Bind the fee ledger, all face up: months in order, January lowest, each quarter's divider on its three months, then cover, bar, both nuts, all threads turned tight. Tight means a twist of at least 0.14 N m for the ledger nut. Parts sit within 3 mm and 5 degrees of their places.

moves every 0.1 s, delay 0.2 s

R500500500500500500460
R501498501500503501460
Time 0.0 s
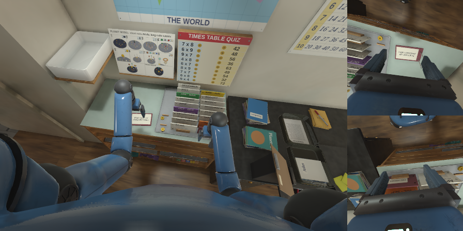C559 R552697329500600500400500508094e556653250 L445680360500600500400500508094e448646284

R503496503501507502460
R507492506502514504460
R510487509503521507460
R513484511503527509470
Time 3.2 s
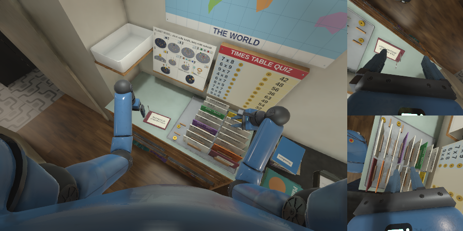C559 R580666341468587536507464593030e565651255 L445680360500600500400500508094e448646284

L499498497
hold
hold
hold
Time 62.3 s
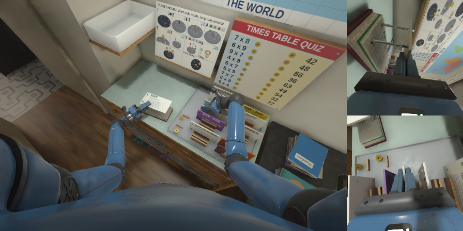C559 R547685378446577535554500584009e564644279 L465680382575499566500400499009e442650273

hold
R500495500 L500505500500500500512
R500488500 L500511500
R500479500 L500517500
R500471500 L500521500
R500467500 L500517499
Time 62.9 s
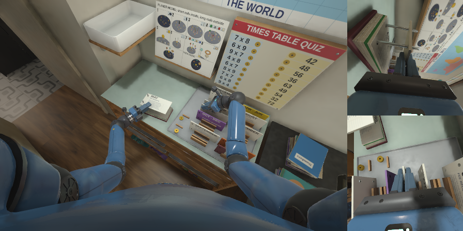C559 R547682378446576535554500584009e564644280 L465683382575499566500400499014e442650274

R500466500 L500509500
R499466500 L500504500
R498468499 L501501499
R493472496498500503500 L503499495
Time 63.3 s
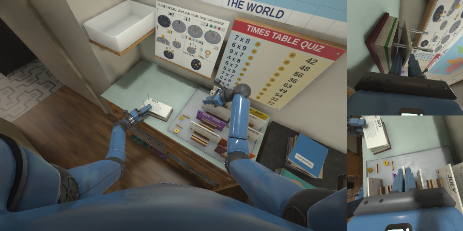C559 R547667378446577535554500584009e565643281 L465690382575499566500400499021e441648278

R488476494496501506500 L507499489
R481481492495501509500 L517500476
R477484489494501512500 L526498465501500499511
R475485487493502513500 L530491462506502498500
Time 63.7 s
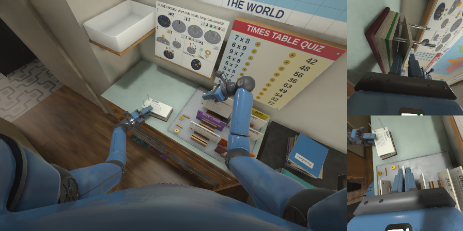C559 R542655376440574532555509583009e565642284 L469690377575500566500400500021e444650271

R475485487493502513500 L530484466511506496500
R474485488493502513500 L528475474517510494500
R474485490492502513500 L524469482522512493500
R475486490492501512500 L522466486525513492500
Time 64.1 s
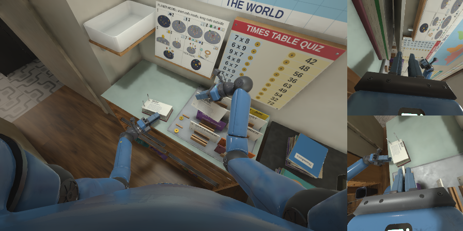C558 R530648371427563527554528579009e563643283 L482683363580486559494401484031e447653260

R475486489493501512500 L521465487526514492500
R475485488493502513500 L522465486526514492500
R476484488493502513500 L522465485526514492500
R477485489494502512500 L522466485524513492500
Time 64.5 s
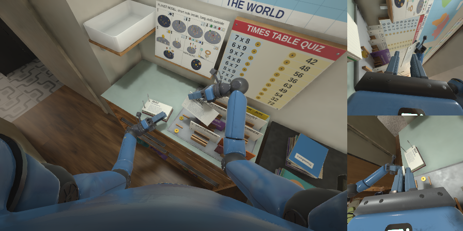C559 R521643366418553522549545575009e561644281 L491670357585461535479413455032e447651267

R478488492494502510500 L523469487520511493500
R482494495496501507500 L525473491513508496500
R487498498498500504500 L525477495507504498500
R492500500 L520483497503502499500
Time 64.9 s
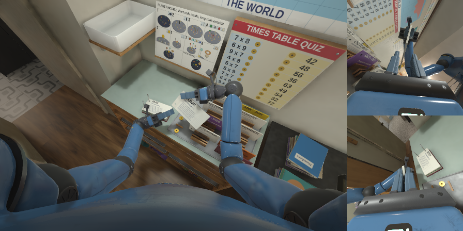C559 R510637362411540520542560568009e559646277 L503654351584445502460437434032e451648280

R496501500 L513490499501500500468
L506496500
L502499500500500500500
hold
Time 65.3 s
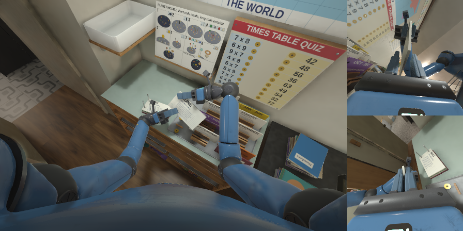C559 R507638362410539520541561568009e558646277 L509649351583444499459439432025e452648279

hold
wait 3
R500499500500500500520
hold
hold
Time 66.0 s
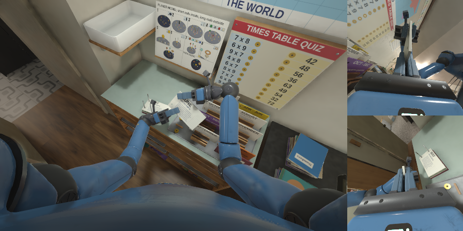C559 R507638362410539520541561568009e558646277 L509649350583444499458439433009e453648279

R500500500
hold
hold
R503498499 L498501500
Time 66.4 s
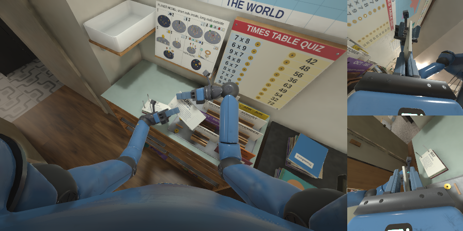C559 R507638362410539520541561568029e558646277 L509649350583444499458439433009e452648279

R509496498 L496503500
R520495497500500499500 L491505502499499500500
R533496498501500497500 L485508505496498501500
R543502501503499495500 L480510509492496502500
R550511506505499492500 L477511515489494504500
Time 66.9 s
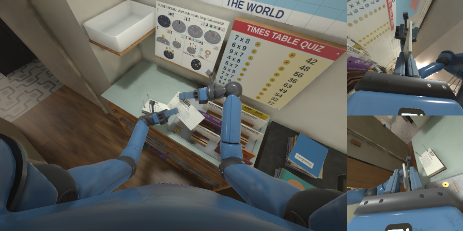C559 R512636362410539520542561568029e560646277 L507651351583444500459439433009e452648279

R553518510506498490496 L476511519486493505500
R554522512506498489500 L476511521484492505500
R555523513507498488500 L475510522483491505500
R556522513507498488500 L475511521483491505500
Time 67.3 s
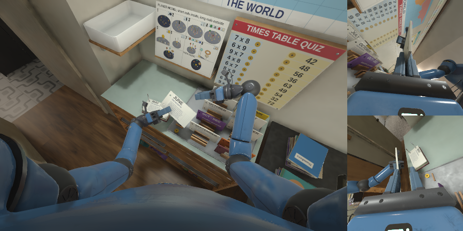C559 R533640364415548521547551572029e566644280 L497656357586451515468426441009e449649277

R556522513506498488500 L475511521484491505500
R556523513506499488500 L475511521484491505500
R555523513507499488500 L475512521484491505500
R555522513507498488500 L474512520484491505500
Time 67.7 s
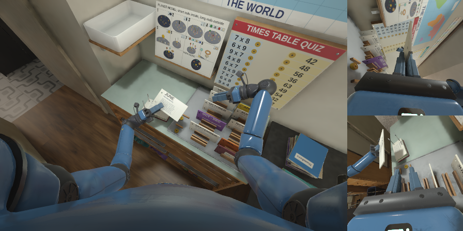C559 R558651370423560524552535578025e575640285 L486661367585464538481411459009e446650272

R556522514507498488500 L474512520483491505500
R556522514507499488500 L474512520483491505500
R553522513506499488500 L477513517485492505500
R548522512506499489500 L481513514488494504500
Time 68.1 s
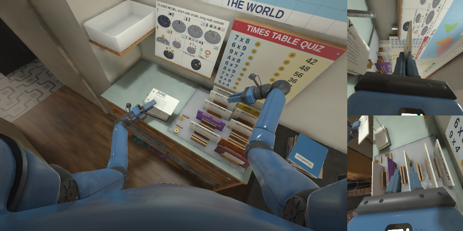C559 R586662377435570530554515583025e586632291 L473667377580486558494401484009e444651269

R537520509505499491500 L487512510492496502500
R522515506 L493510505496498501500
R509509504501501497500 L498505501
hold
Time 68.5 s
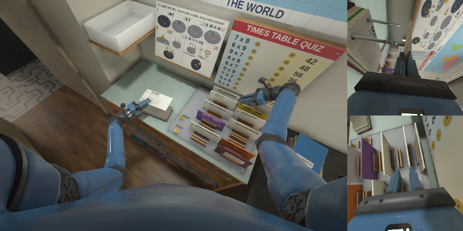C559 R604670381444576534553502585025e592626294 L466672382576499565499400499009e443651270

L500500499
hold
hold
R500509500 L500502500
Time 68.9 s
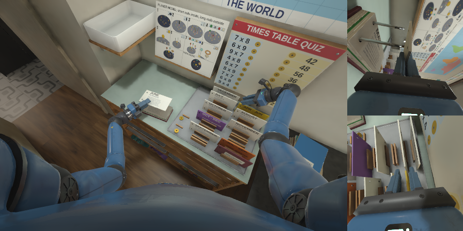C559 R606673382446577535554500584025e593625295 L465674382575500566500400500009e443650271

R500518499 L500505500501500500500
R500522499 L500506500
R501523500 L500506500
R500518500 L500509500
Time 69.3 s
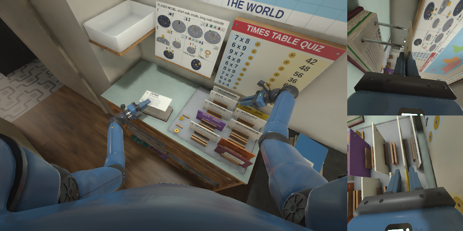C559 R606677382446577535554500584025e593625295 L465675382575500566500400500009e443650271

R500511500 L500512500
R500505499 L500508500
R500501499 L500502500
hold
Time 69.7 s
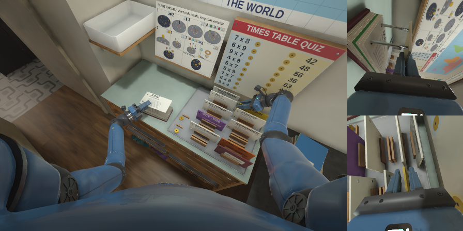C559 R606685382446577535554500584025e594624296 L465680383575499566500400499009e442650273

R500500500500500500476
hold
hold
hold
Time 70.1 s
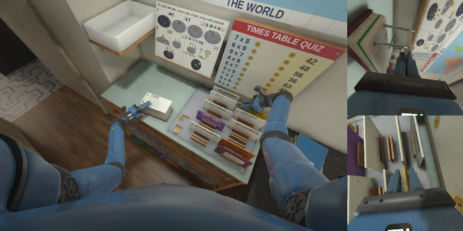C559 R606685382446577535554500584025e594624296 L465680383575499566500400499009e442650273

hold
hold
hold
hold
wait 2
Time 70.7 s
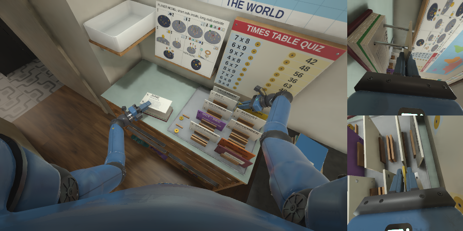C559 R606685382446577535554500584009e594624296 L465680383575499566500400499009e442650273

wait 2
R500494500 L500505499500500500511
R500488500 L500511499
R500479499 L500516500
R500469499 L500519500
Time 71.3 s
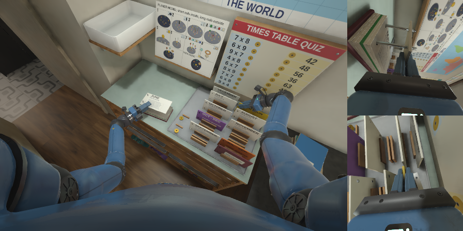C559 R606684382446577535554500584009e594624296 L465682382576500566500400499009e442650274

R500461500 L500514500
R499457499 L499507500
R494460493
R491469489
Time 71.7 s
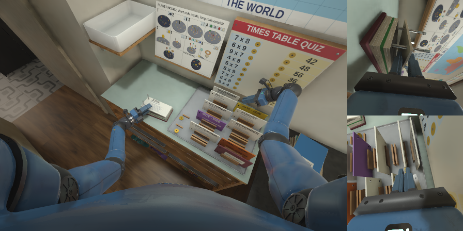C559 R606669382446577535554500584000e593626295 L465688383575499566500400499020e441648278

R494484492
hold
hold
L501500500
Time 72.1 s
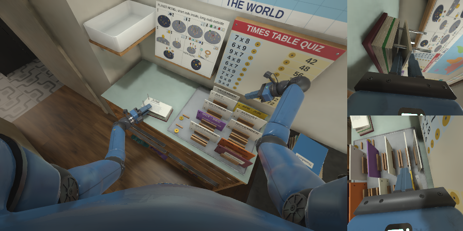C558 R604658379446577535554500584000e592628293 L465689383575499566500400499020e441648278

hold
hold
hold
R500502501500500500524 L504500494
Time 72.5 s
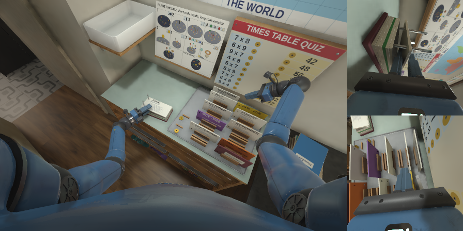C559 R604659378446577535554500584000e592628293 L465689382575499566500400499020e441648278

R500505502 L509500486
R500510504 L517500475
R501514505 L523498467
R501516505 L522494465
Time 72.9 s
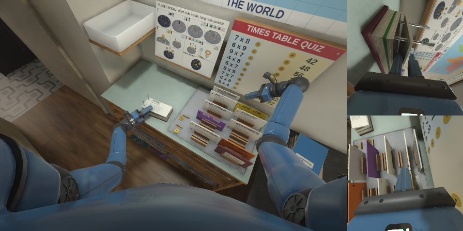C559 R604660379446577535554500584000e592628293 L468689378575500566500400499020e442649274

R501517505 L515489469
R500517504 L505483478
R500516504 L496480487
R500513503 L494482493
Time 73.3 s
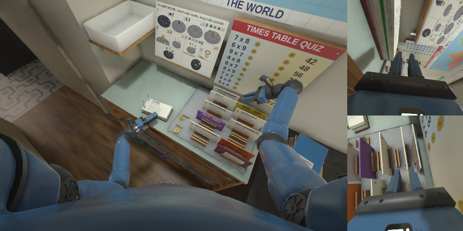C558 R604668382446577535554500584024e592627295 L476686365575500566500400500020e448653257

R500508502 L496488496
L498494498
hold
hold
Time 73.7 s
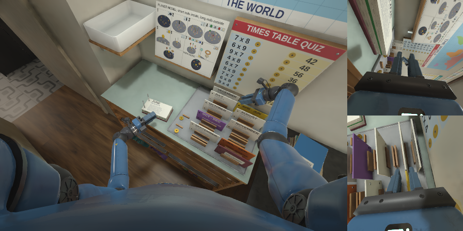C559 R604673383446577535554500584024e592626295 L474679362575500566500400500020e449653250

hold
R500500500
hold
L499500500
hold
L500500500
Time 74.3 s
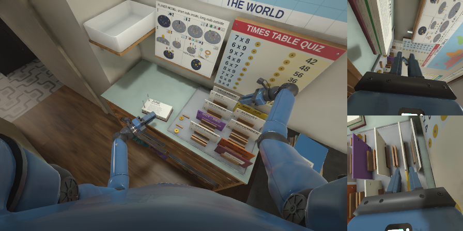C559 R604673383446577535554500584024e592626295 L474679362575499566500400499020e449653250

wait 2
R502500499
R504500497
R505500497
R504500497
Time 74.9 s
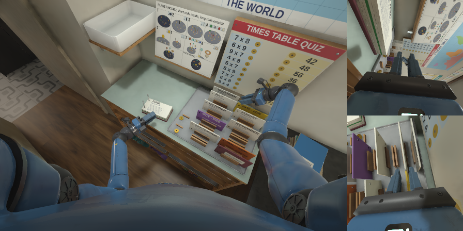C559 R604673383446577535554500584024e593625295 L474679362575499566500400499020e449653250

R502499498
hold
hold
hold
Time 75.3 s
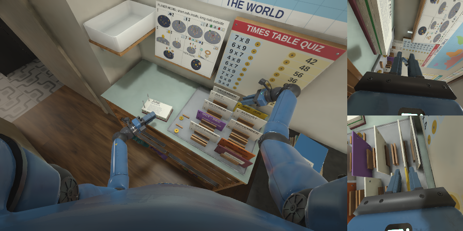C559 R606673382446577535554500584024e593626295 L474679362575499566500400499020e449653250

R498509501
R496518503
R495523503
R496524502
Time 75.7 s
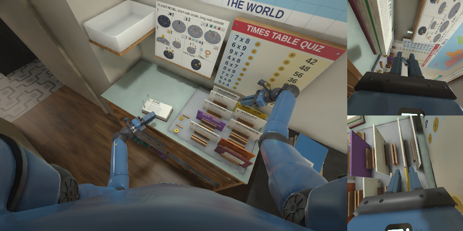C559 R605677382446577534554500584024e593625296 L474679362575499566500400499020e449653250

R498519501
R500511500
hold
hold
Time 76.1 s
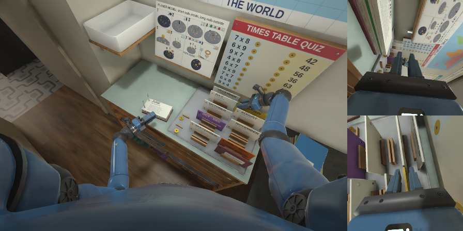C559 R604685383446577535554500584024e593624296 L474679362575499566500400499020e449653250

R500500500500500500476
R500500500
hold
hold
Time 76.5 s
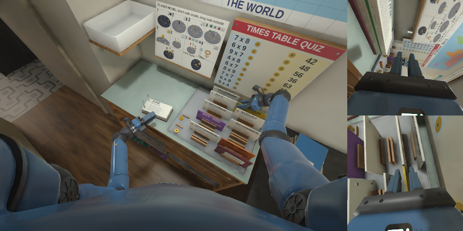C559 R604685383446577535554500584024e593624297 L474679362575499566500400499020e449653250

hold
hold
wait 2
R502495499 L502498499502501499512
R503489498 L504496499503502498500
